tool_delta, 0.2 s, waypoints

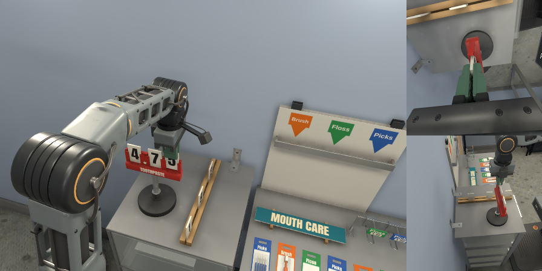R -67 572 605, 0 100 0, -28 0 -96, 3. Camera 805, 2 64 77, 100 -3 0

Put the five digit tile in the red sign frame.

R500500508500500500497
